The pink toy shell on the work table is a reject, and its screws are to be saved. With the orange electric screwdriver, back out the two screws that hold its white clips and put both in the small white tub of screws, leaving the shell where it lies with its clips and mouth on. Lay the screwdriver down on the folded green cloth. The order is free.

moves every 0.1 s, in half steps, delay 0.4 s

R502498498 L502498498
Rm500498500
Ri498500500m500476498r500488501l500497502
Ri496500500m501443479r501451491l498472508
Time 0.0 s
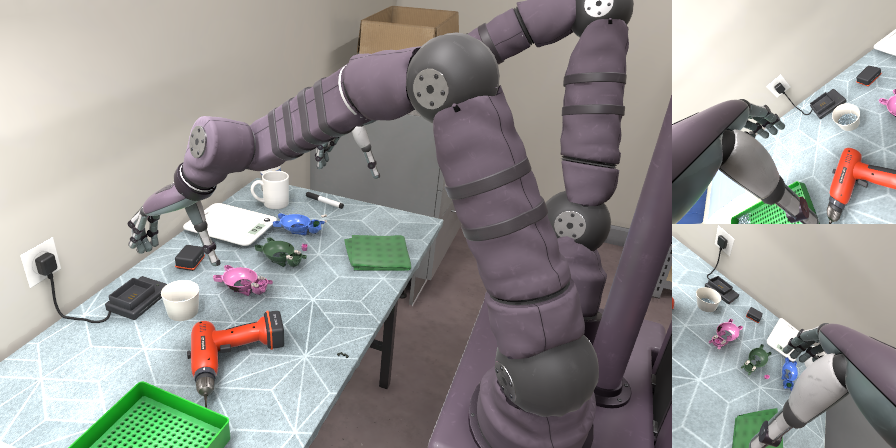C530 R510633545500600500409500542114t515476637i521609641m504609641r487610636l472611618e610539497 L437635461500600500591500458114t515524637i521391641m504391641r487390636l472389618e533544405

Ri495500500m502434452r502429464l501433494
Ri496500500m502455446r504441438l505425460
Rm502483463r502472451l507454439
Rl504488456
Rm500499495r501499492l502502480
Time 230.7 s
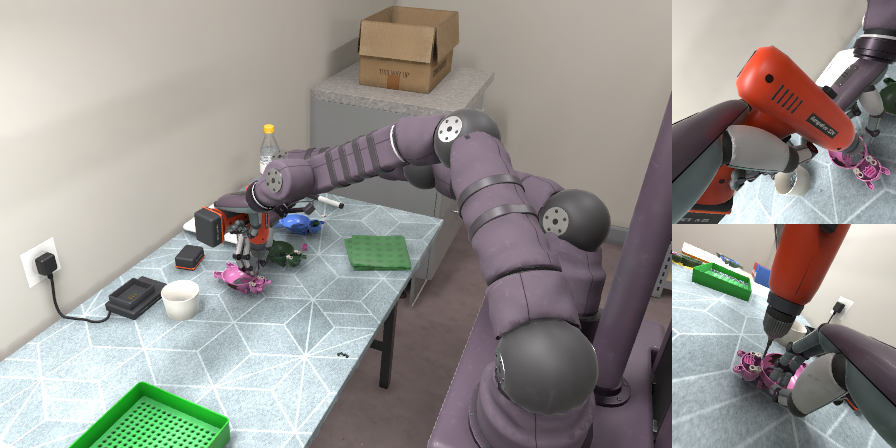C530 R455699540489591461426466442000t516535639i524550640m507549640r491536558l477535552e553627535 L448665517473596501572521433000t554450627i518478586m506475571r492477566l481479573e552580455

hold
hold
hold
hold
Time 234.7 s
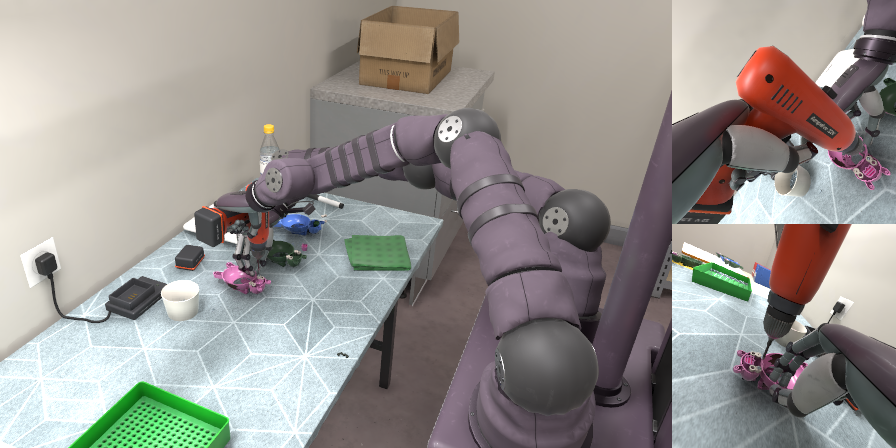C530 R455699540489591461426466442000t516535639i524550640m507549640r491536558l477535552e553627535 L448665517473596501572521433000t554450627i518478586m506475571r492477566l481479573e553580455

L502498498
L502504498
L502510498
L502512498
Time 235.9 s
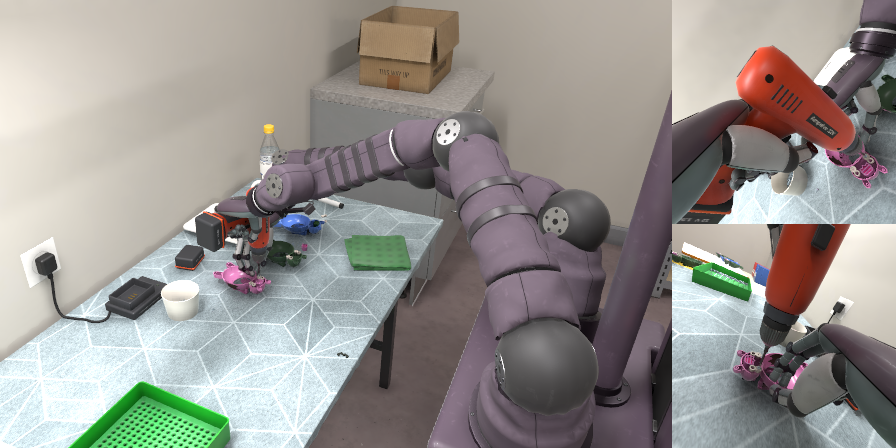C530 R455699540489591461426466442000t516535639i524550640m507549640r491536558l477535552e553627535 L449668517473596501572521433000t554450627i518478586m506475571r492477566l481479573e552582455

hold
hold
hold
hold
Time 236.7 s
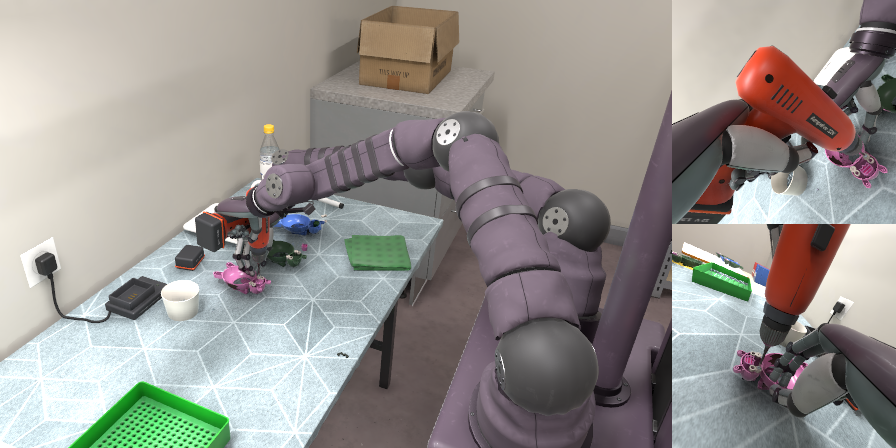C530 R455699540489591461426466442000t516535639i524550640m507549640r491536558l477535552e553627535 L448668517473596501572521433000t554450627i518478586m506475571r492477566l481479573e552582455

hold
hold
hold
hold
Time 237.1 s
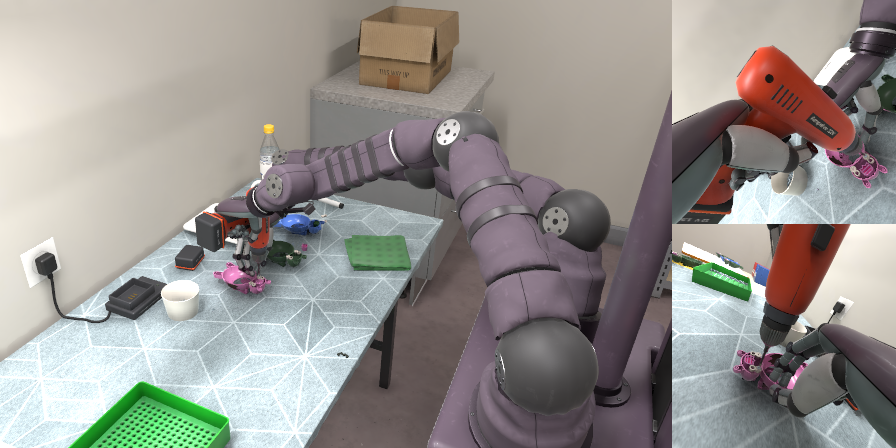C530 R455699540489591461426466442000t516535639i524550640m507549640r491536558l477535552e553627535 L448668517473596501572521433000t554450627i518478586m506475571r492477566l481479573e552582455

hold
hold
hold
hold
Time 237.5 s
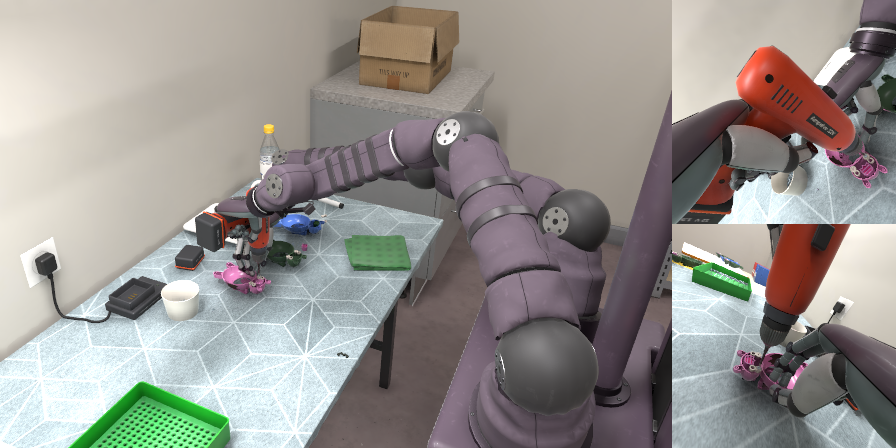C530 R455699540489591461426466442000t516535639i524550640m507549640r491536558l477535552e553627535 L448668517473596501572521433000t554450627i518478586m506475571r492477566l481479573e552582455

hold
hold
hold
hold
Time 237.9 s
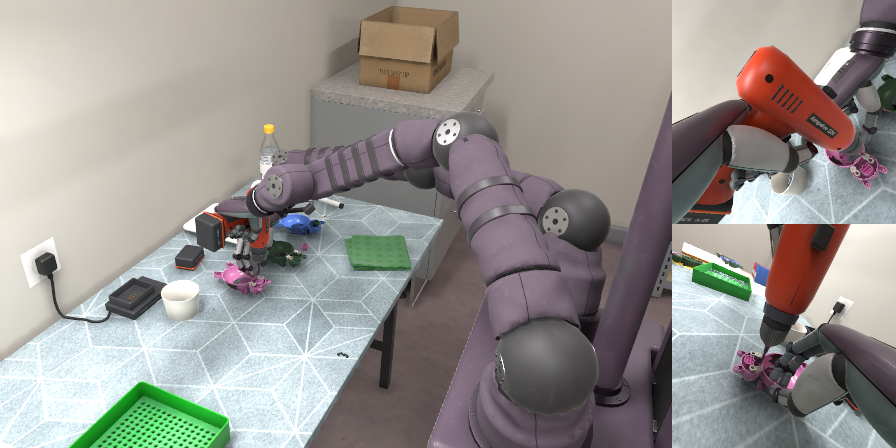C530 R455699540489591461426466442000t516535639i524550640m507549640r491536558l477535552e553627535 L448668517473596501572521433000t554450627i518478586m506475571r492477566l481479573e552582455

hold
hold
hold
L500494498
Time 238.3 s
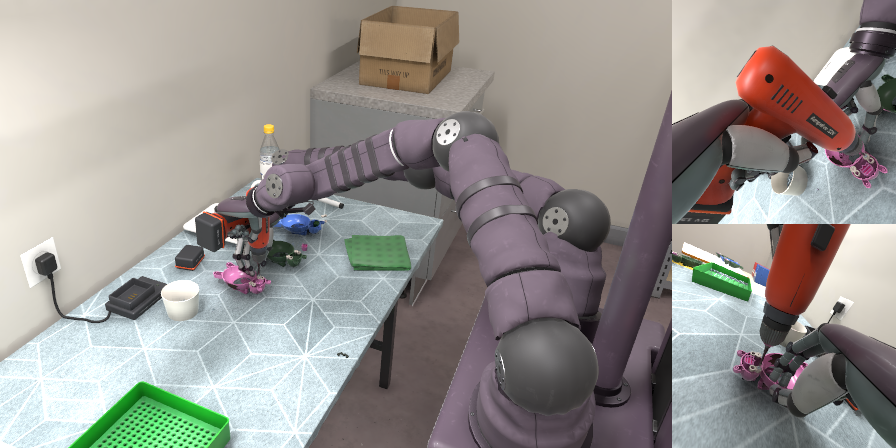C530 R455699540489591461426466442000t516535639i524550640m507549640r491536558l477535552e553627535 L448668517473596501572521433000t554450627i518478586m506475571r492477566l481479573e552582455

hold
hold
hold
hold
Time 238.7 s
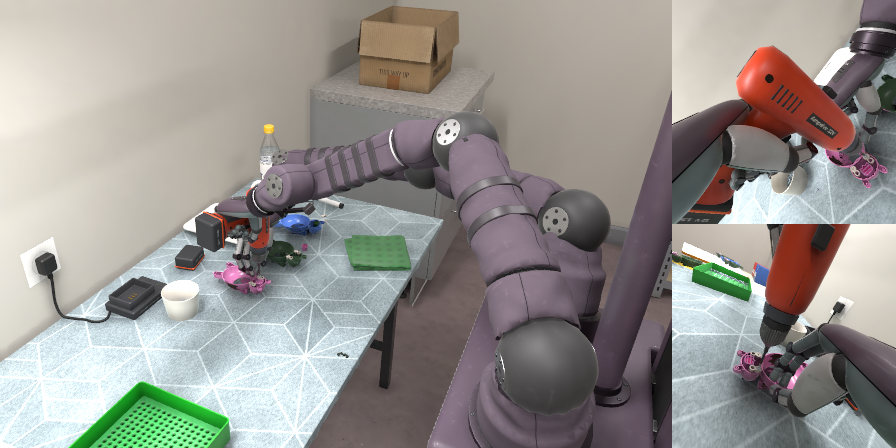C530 R455699540489591461426466442000t516535639i524550640m507549640r491536558l477535552e553627535 L448668517473596501572521433000t554450627i518478586m506475571r492477566l481479573e552582455

hold
hold
hold
hold
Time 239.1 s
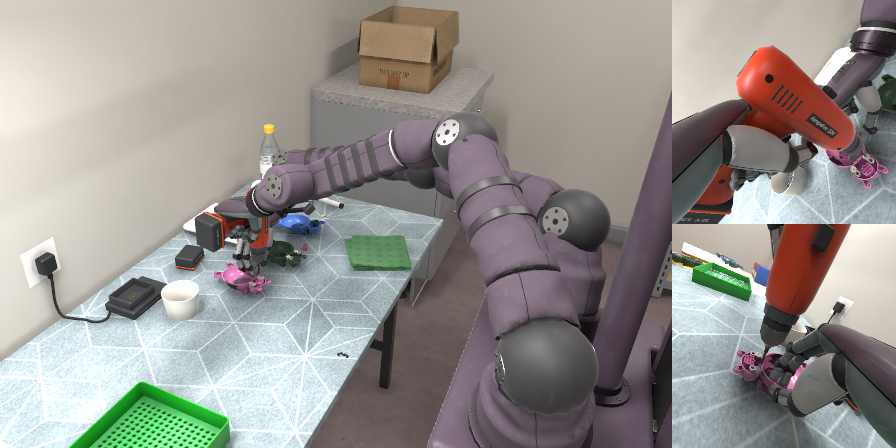C530 R455699540489591461426466442000t516535639i524550640m507549640r491536558l477535552e553627535 L448668517473596501572521433000t554450627i518478586m506475571r492477566l481479573e552582455

hold
hold
hold
hold
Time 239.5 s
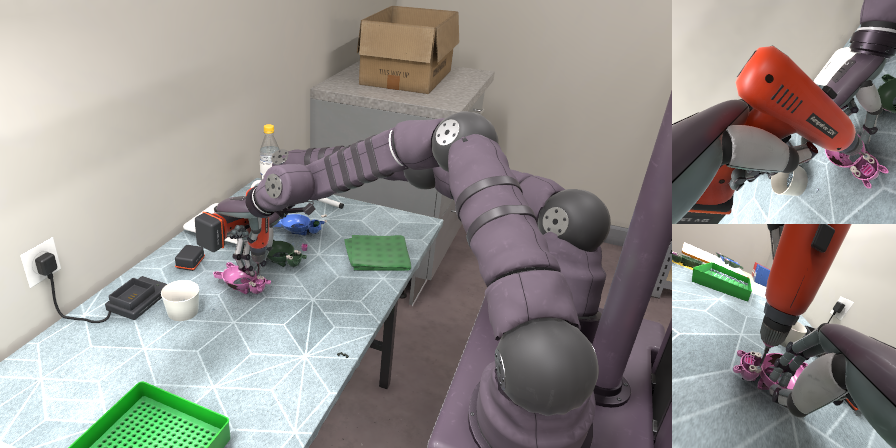C530 R455699540489591461426466442000t516535639i524550640m507549640r491536558l477535552e553627535 L448668517473596501572521433000t554450627i518478586m506475571r492477566l481479573e552582455

hold
hold
hold
hold
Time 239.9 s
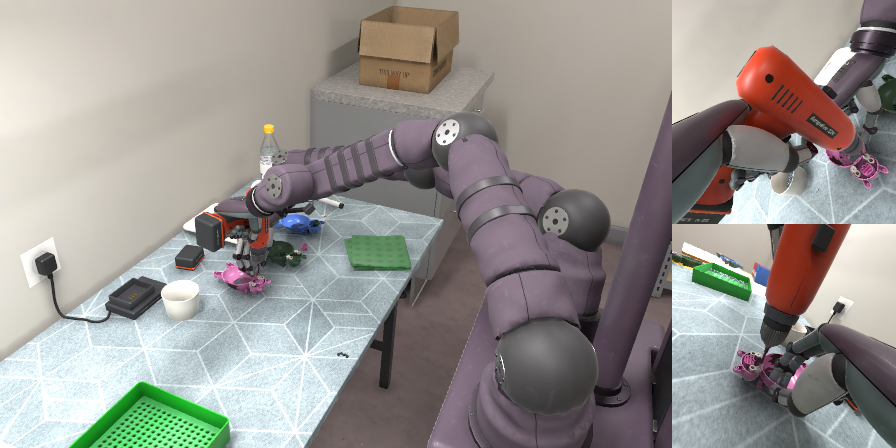C530 R455699540489591461426466442000t516535639i524550640m507549640r491536558l477535552e553627535 L448668517473596501572521433000t554450627i518478586m506475571r492477566l481479573e552582455

hold
hold
hold
hold
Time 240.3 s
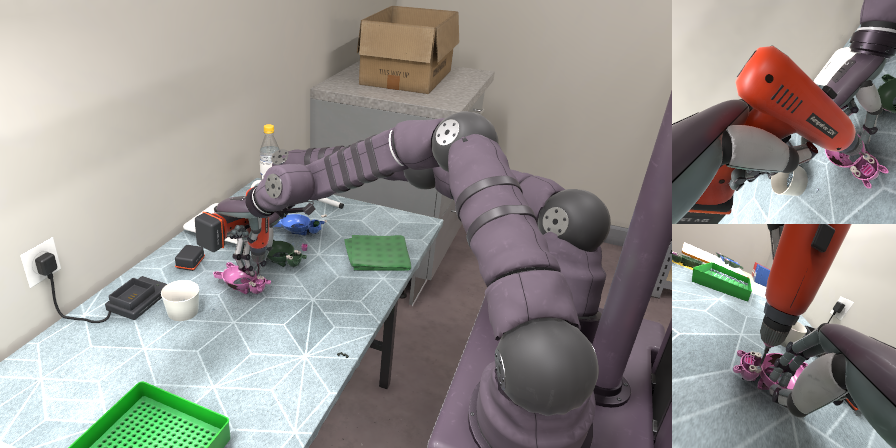C530 R455699540489591461426466442000t516535639i524550640m507549640r491536558l477535552e553627535 L448668517473596501572521433000t554450627i518478586m506475571r492477566l481479573e552582455

hold
hold
hold
hold
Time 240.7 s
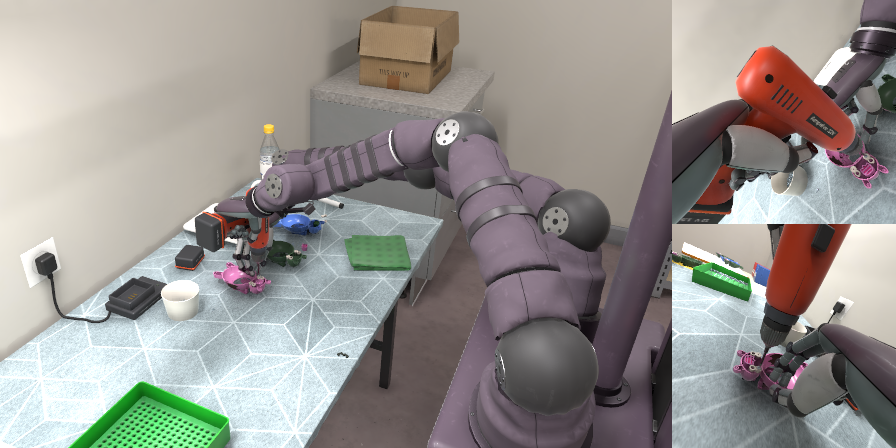C530 R455699540489591461426466442000t516535639i524550640m507549640r491536558l477535552e553627535 L448668517473596501572521433000t554450627i518478586m506475571r492477566l481479573e552582455

Rt500522492m498485492
L501492496
hold
Rt502522492m501487494
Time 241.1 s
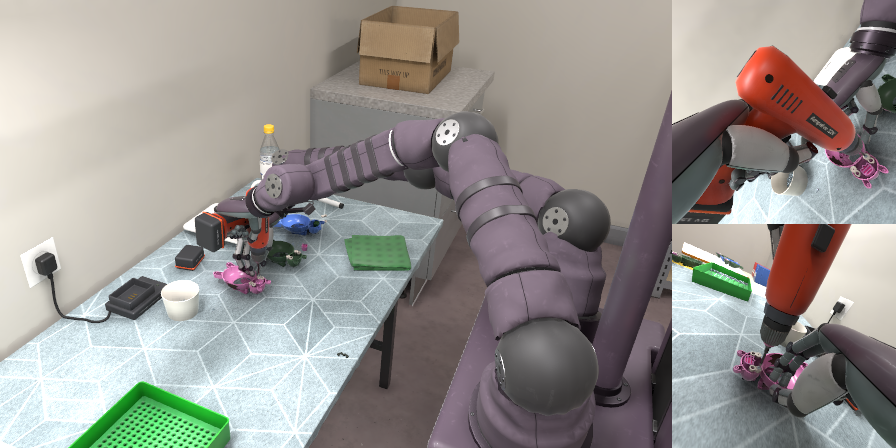C530 R455699540489591461426466442000t516535639i524550640m507549640r491536558l477535552e553627535 L448668517473596501572521433000t554450627i518478586m506475571r492477566l481479573e552582455

L502494498
hold
Rm500486492
hold
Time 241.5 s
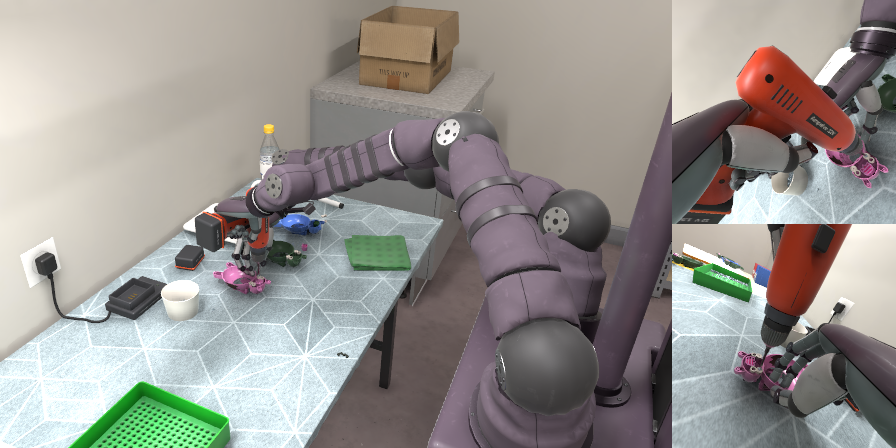C530 R455699539489591461426466442000t514535639i524550640m504549640r491536558l477535552e553627536 L448668517473596501572521433000t554450627i518478586m506475571r492477566l481479573e552582455

hold
Rm498485492
hold
hold
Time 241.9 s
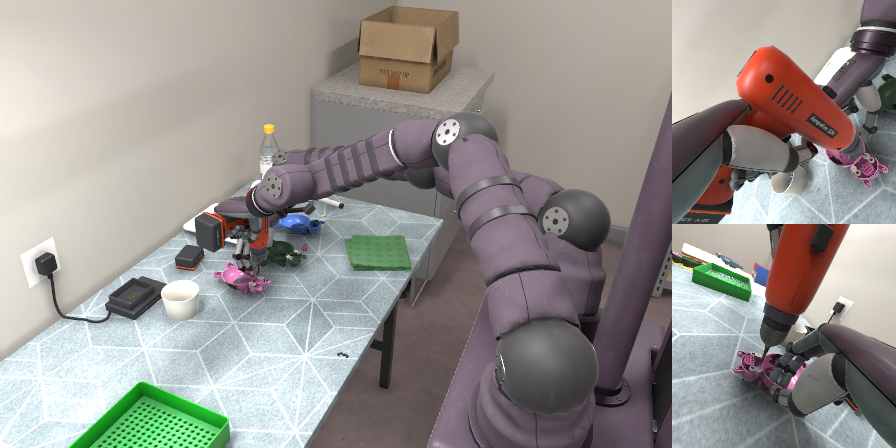C530 R455699540489591461426466442000t515535639i524550640m506549640r491536558l477535552e553627535 L448668517473596501572521433000t554450627i518478586m506475571r492477566l481479573e552582455

Rt503523492i498492497m502488494
hold
hold
Rt502521492i498491496m499485492
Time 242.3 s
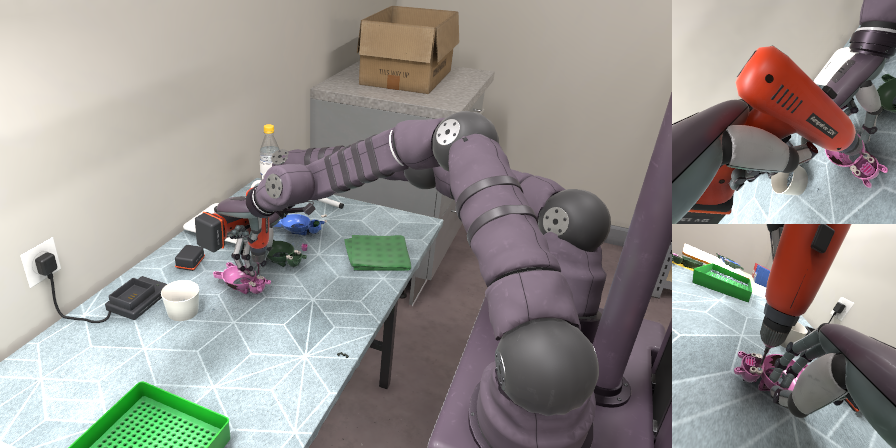C530 R455699539489591461426466442000t514534639i524550640m503549640r491536558l477535552e553627535 L448668517473596501572521433000t554450627i518478586m506475571r492477566l481479573e552582455

hold
hold
hold
hold
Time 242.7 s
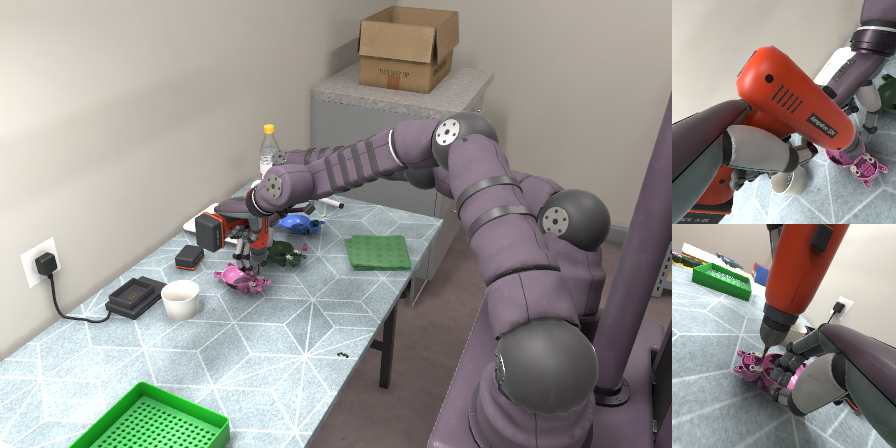C530 R455699540489591461426466442000t515536639i524551641m507550641r491536558l477535552e553627535 L448668517473596501572521433000t554450627i518478586m506475571r492477566l481479573e552582455

hold
hold
hold
hold
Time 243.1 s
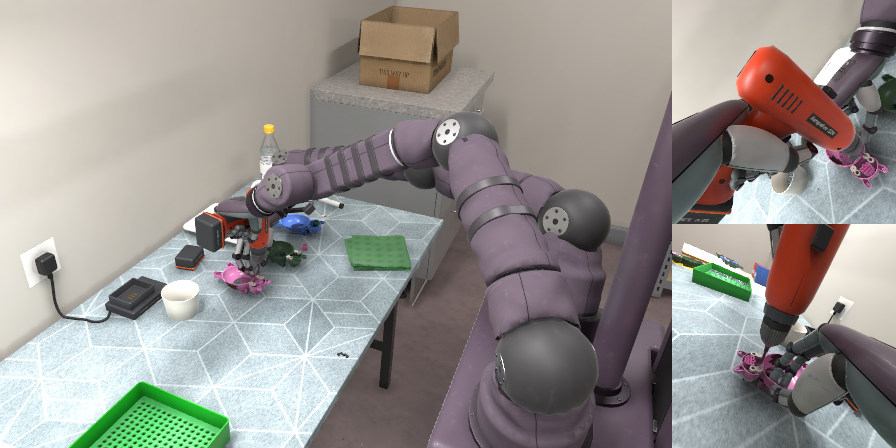C530 R455699540489591461426466442000t515535639i524551640m505550641r491536558l477535552e553627535 L448668517473596501572521433000t554450627i518478586m506475571r492477566l481479573e552582455

hold
hold
hold
hold
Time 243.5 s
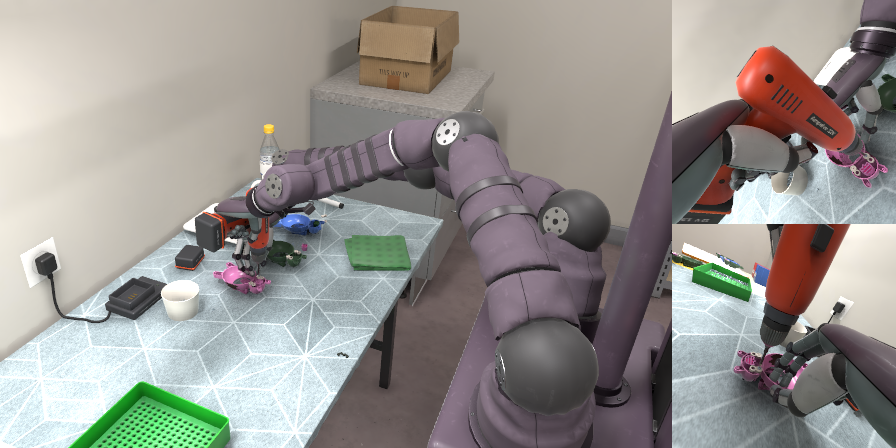C530 R455699540489591461426466442000t515535639i524551640m505550641r491536558l477535552e553627535 L448668517473596501572521433000t554450627i518478586m506475571r492477566l481479573e552582455

hold
hold
hold
hold
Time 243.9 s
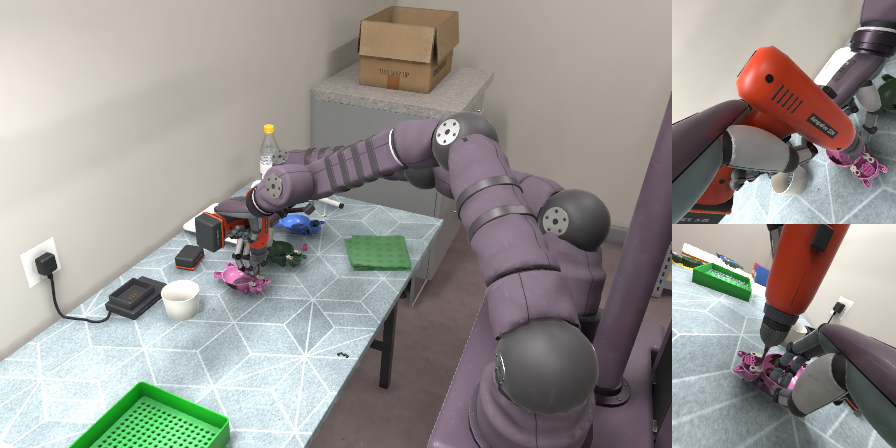C530 R455699540489591461426466442000t515535639i524551640m505550641r491536558l477535552e553627535 L448668517473596501572521433000t554450627i518478586m506475571r492477566l481479573e552582455

hold
hold
hold
hold
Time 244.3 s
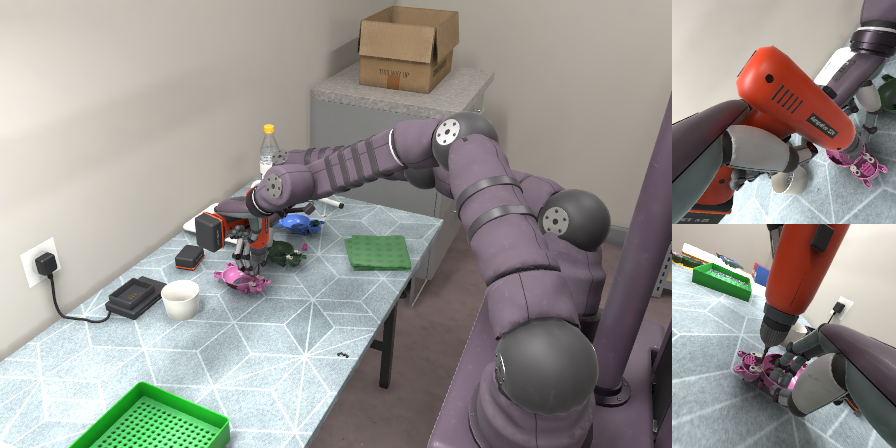C530 R455699540489591461426466442000t515535639i524551640m505550641r491536558l477535552e553627535 L448668517473596501572521433000t554450627i518478586m506475571r492477566l481479573e552582455

hold
hold
hold
hold
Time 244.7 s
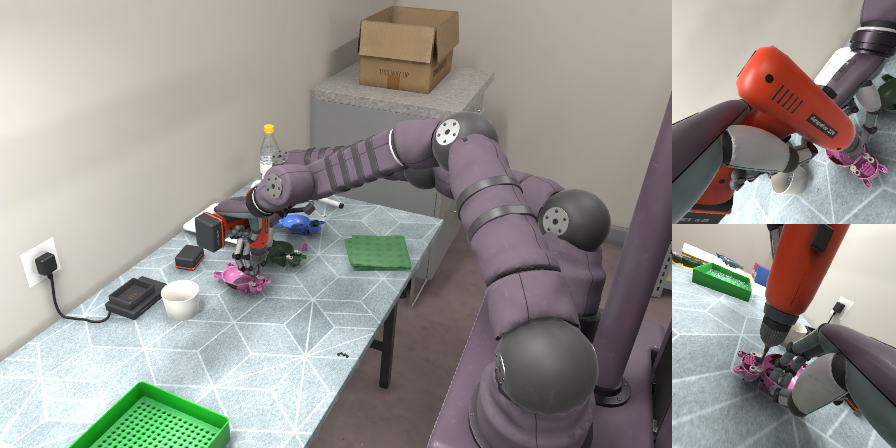C530 R455699540489591461426466442000t515535639i524551640m505550641r491536558l477535552e553627535 L448668517473596501572521433000t554450627i518478586m506475571r492477566l481479573e552582455

hold
hold
hold
hold
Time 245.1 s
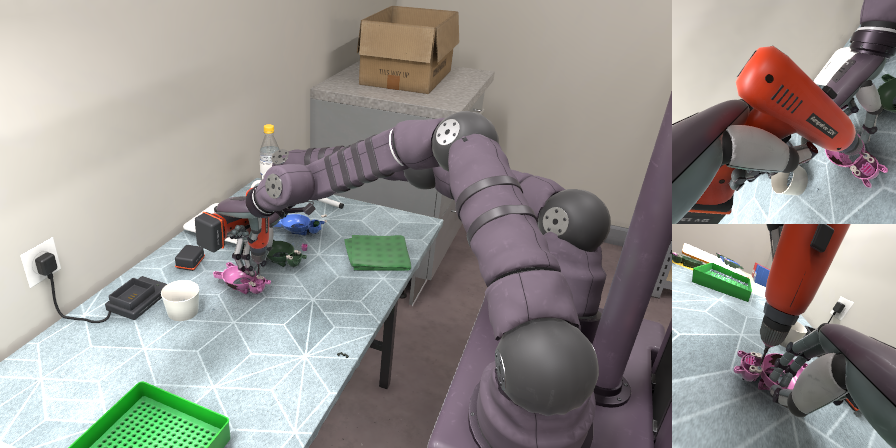C530 R455699540489591461426466442000t515535639i524551640m505550641r491536558l477535552e553627535 L448668517473596501572521433000t554450627i518478586m506475571r492477566l481479573e552582455

hold
hold
L502494500
L502496500
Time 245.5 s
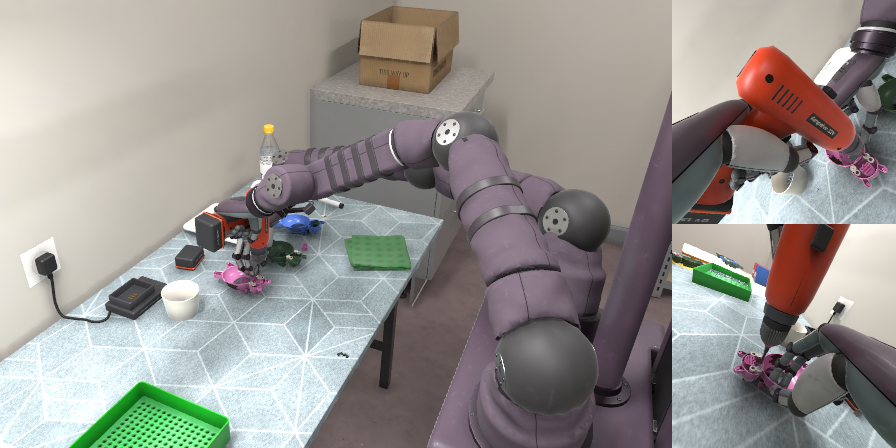C530 R455699540489591461426466442000t515535639i524551640m505550641r491536558l477535552e553627535 L448668517473596501572521433000t554450627i518478586m506475571r492477566l481479573e552582455

L502498500
L502500498
L499502496
hold
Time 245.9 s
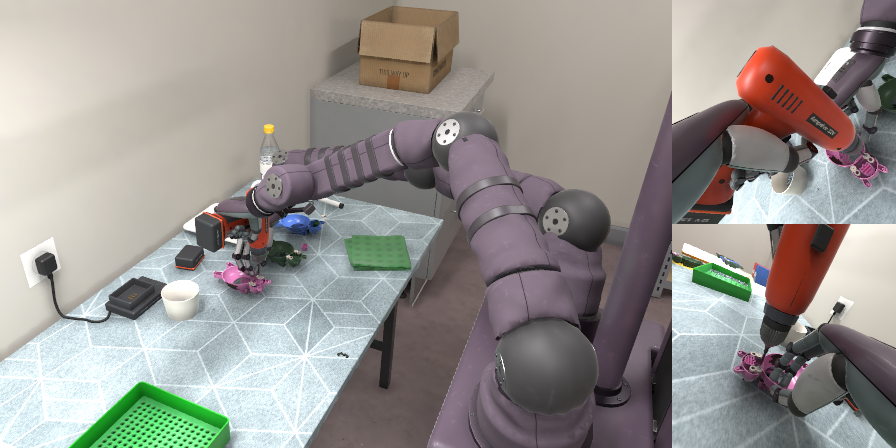C530 R455699540489591461426466442000t515535639i524551640m505550641r491536558l477535552e553627535 L448668517473596501572521433000t554450627i518478586m506475571r492477566l481479573e552582455

L501498494
L501494496
hold
L502492498
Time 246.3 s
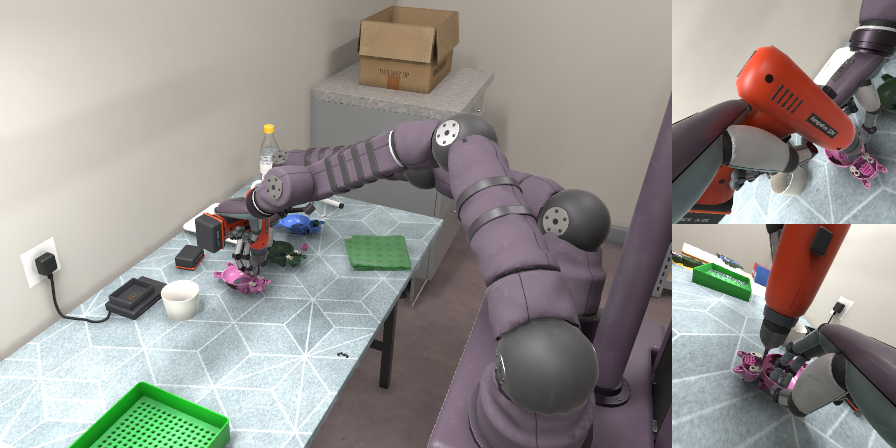C530 R455699540489591461426466442000t515535639i524551640m505550641r491536558l477535552e553627535 L448669517473596501571521433000t554450627i518478586m506475571r492477566l481479573e552582456

hold
L502492498
L500492498
L502490500
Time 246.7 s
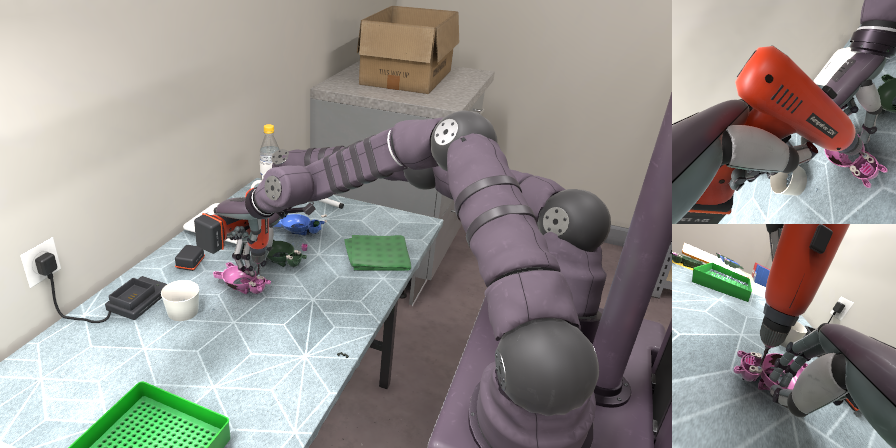C530 R455699540489591461426466442000t515535639i524551640m505550641r491536558l477535552e553627535 L448669517473596502572521433000t554450626i518478586m506475571r492477566l481479573e551582455

L500488500
L502486500
L500482500
L502480500
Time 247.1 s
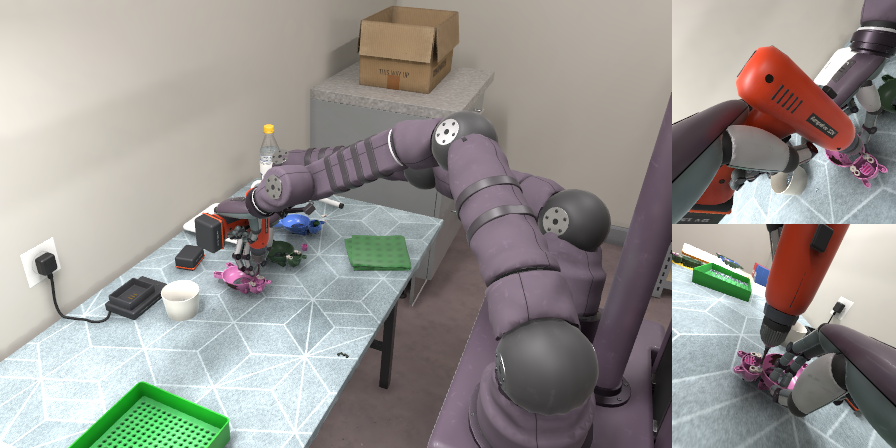C530 R455699540489591461426466442000t515535639i524551640m505550641r491536558l477535552e553627535 L448668517473596501572521433000t554450627i518478586m506475571r492477566l481479573e552582455

L502476498
L502476498
L502478498
hold
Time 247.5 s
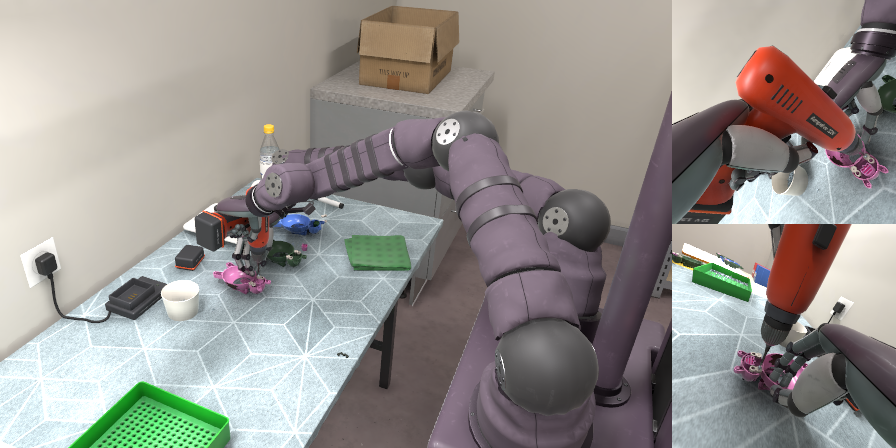C530 R455699540489591461426466442000t515535639i524551640m505550641r491536558l477535552e553627535 L448667517473596501572521433000t554450627i518478586m506475571r492477566l481479573e552582455

hold
hold
hold
hold
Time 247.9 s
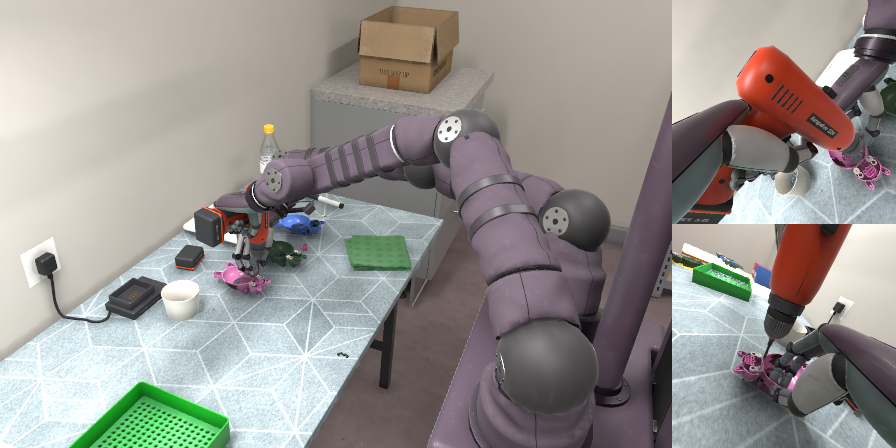C530 R455699540489591461426466442000t515535639i524551640m505550641r491536558l477535552e553627535 L448665517473596501572521433000t554450627i518478586m506475571r492477566l481479573e552580455

hold
hold
hold
hold
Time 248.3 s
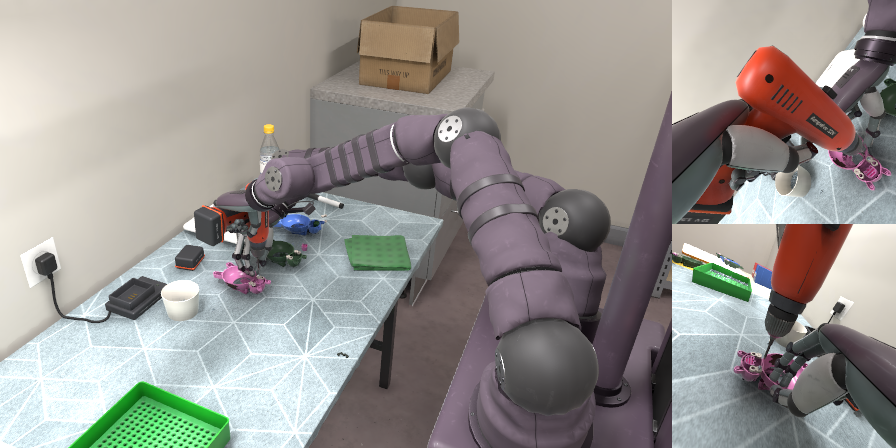C530 R455699540489591461426466442000t515535639i524551640m505550641r491536558l477535552e553627535 L448665517473596501572521433000t554450627i518478586m506475571r492477566l481479573e552580455

hold
hold
hold
hold
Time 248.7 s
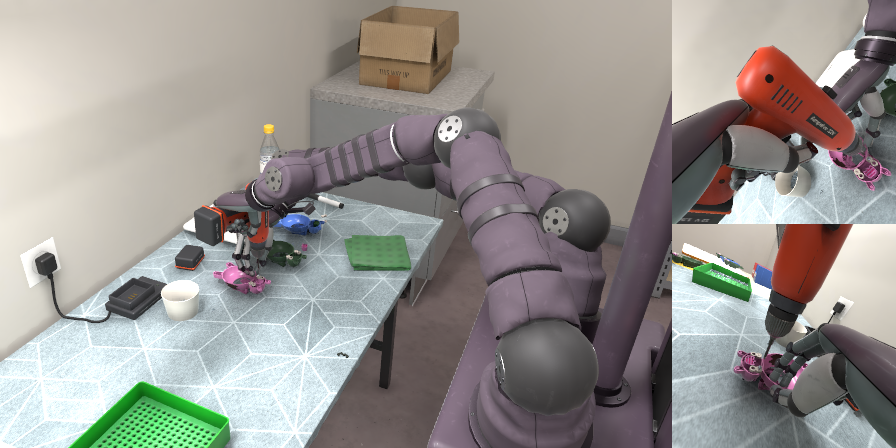C530 R455699540489591461426466442000t515535639i524551640m505550641r491536558l477535552e553627535 L448665517473596501572521433000t554450627i518478586m506475571r492477566l481479573e552580455

hold
hold
hold
hold
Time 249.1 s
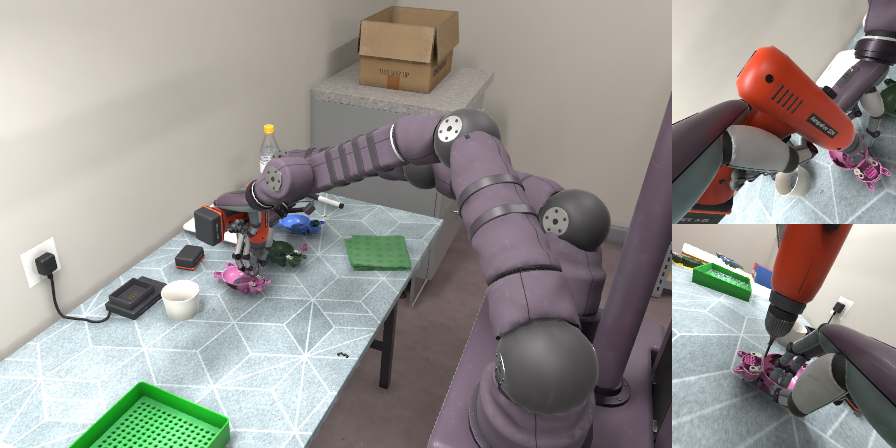C530 R455699540489591461426466442000t515535639i524551640m505550641r491536558l477535552e553627535 L448665517473596501572521433000t554450627i518478586m506475571r492477566l481479573e552580455

hold
hold
hold
hold
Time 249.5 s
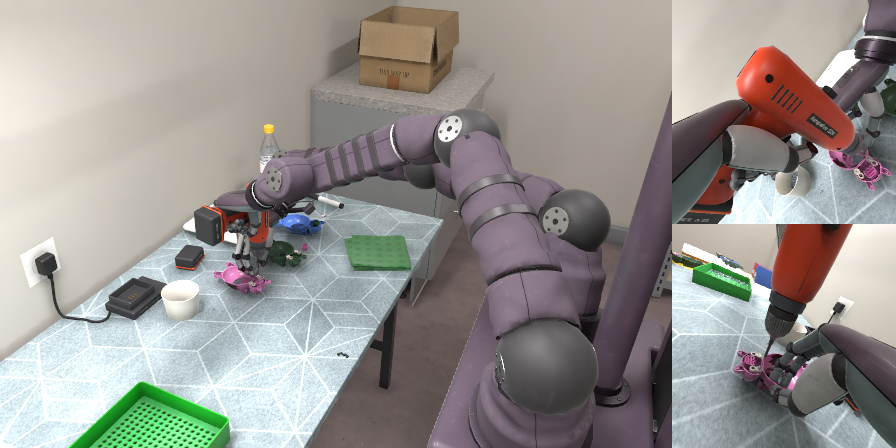C530 R455699540489591461426466442000t515535639i524551640m505550641r491536558l477535552e553627535 L448665517473596501572521433000t554450627i518478586m506475571r492477566l481479573e552580455

hold
hold
hold
hold
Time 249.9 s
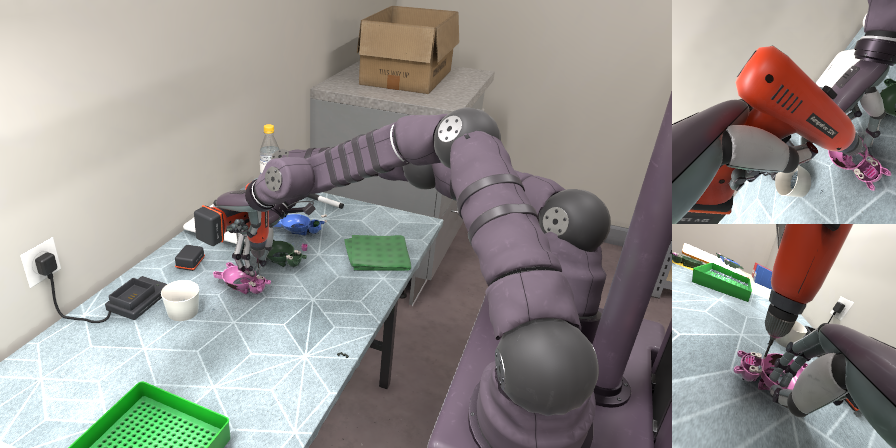C530 R455699540489591461426466442000t515535639i524551640m505550641r491536558l477535552e553627535 L448665517473596501572521433000t554450627i518478586m506475571r492477566l481479573e552580455

hold
hold
hold
hold
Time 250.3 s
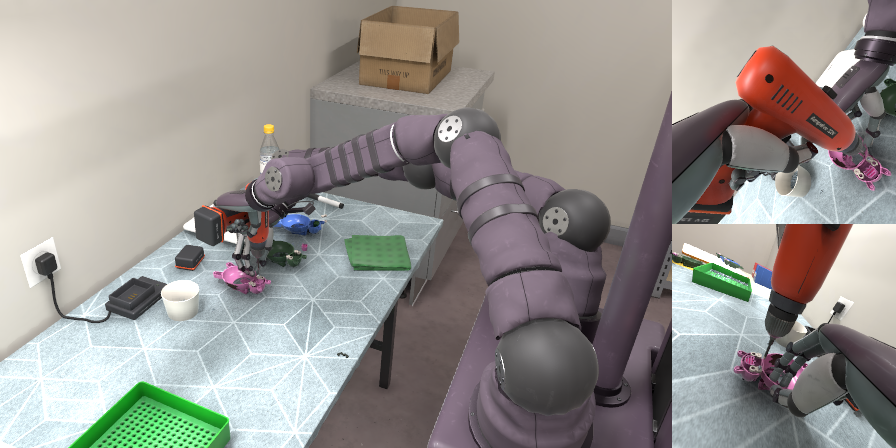C530 R455699540489591461426466442000t515535639i524551640m505550641r491536558l477535552e553627535 L448665517473596501572521433000t554450627i518478586m506475571r492477566l481479573e552580455

hold
hold
hold
hold
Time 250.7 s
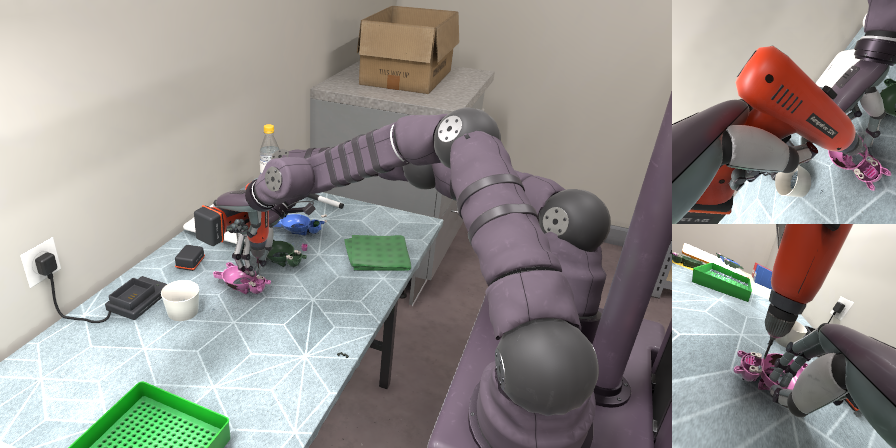C530 R455699540489591461426466442000t515535639i524551640m505550641r491536558l477535552e553627535 L448665517473596501572521433000t554450627i518478586m506475571r492477566l481479573e552580455

hold
hold
hold
hold
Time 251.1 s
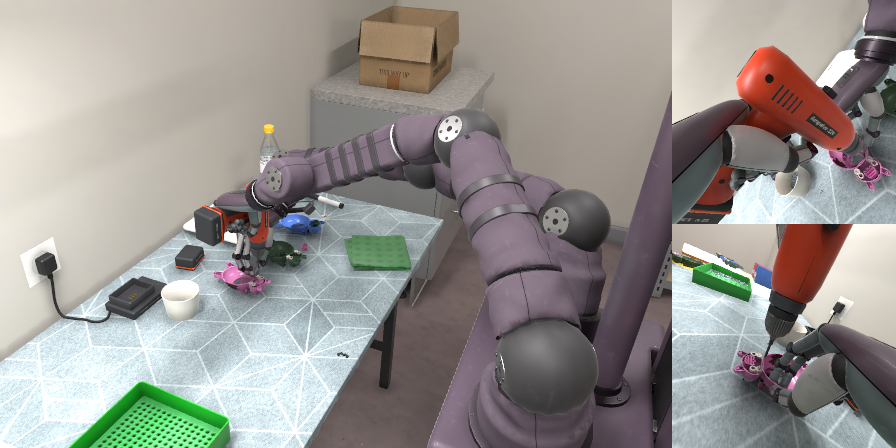C530 R455699540489591461426466442000t515535639i524551640m505550641r491536558l477535552e553627535 L448665517473596501572521433000t554450627i518478586m506475571r492477566l481479573e552580455

hold
hold
hold
hold
